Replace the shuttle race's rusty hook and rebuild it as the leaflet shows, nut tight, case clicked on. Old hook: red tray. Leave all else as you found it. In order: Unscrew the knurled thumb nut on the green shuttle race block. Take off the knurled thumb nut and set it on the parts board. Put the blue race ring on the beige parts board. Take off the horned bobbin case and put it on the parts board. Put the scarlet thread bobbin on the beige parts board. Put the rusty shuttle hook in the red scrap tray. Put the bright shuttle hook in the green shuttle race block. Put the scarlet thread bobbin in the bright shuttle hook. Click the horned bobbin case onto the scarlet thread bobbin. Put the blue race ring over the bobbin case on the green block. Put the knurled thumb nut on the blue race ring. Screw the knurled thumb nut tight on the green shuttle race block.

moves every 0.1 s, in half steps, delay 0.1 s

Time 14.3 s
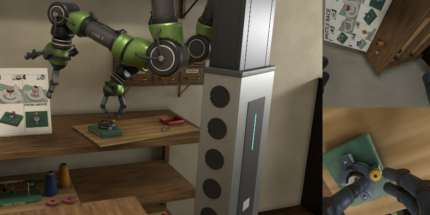C513 R453606653500600500595500533017t500482646i512517647m488517647e541526616 L404550559439564546551576461126t500575645i512426647m488426647e507525513

R503514499
hold
hold
hold
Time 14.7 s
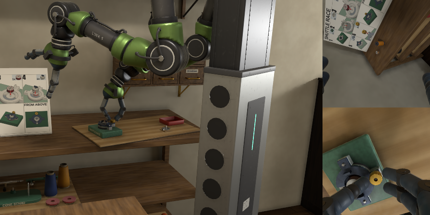C513 R453608653500600500594500533017t500482646i512517647m488517647e540525616 L404550559439564546551576461126t500575645i512426647m488426647e507525513

hold
Rt500505500i500495500m500495500
hold
Rt500505500i500495500m500495500
Rt500499500i500495500m500495500
Ri500495500m500495500
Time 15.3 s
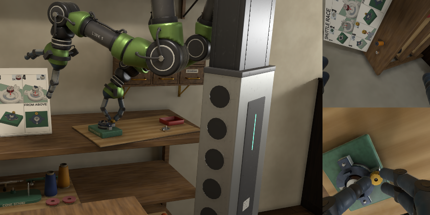C513 R453608653500600500594500533010t500485646i512513647m488513647e540525616 L404550559439564546551576461126t500575645i512426647m488426647e507525513

Ri500495500m500495500
Ri500495500m500495500
Rt500504499i500498499m500498499
Rt500508497i500496498m500497498
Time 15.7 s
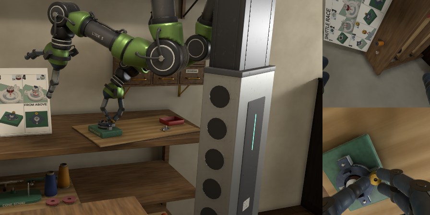C513 R453608653500600500594500533007t500483646i512508647m488507647e540525616 L404550559439564546551577461126t500575645i512426647m488426647e507525513

Ri500497498
Rt500507498i500496499m500497499
Rm500496499
Rt500504499i500495498m500495498
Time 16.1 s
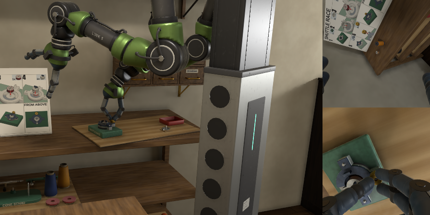C513 R453608653500600500594500533000t500490644i512507647m488507646e540525616 L404550559439564546551576461126t500575645i512426647m488426647e507525513

R503502499500498500500t500504499
R503502499500470500500t500505498i500494497m500494497
R503502499501422498500
R503502499501380498500t500507498i500493497m500493497
R500502500500354500500
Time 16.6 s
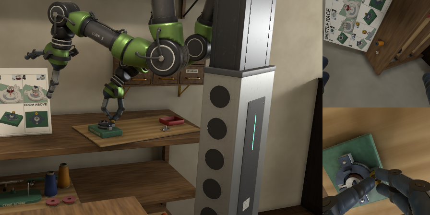C513 R453608653500600500589500546000t500490644i512507647m488507646e539525618 L404550559439564546551577461126t500575645i512426647m488426647e507525513

R500502500498344499500t500508496i500492496m500492496
R502502501498340499500
R502502501498340499500
R501500498498340499500
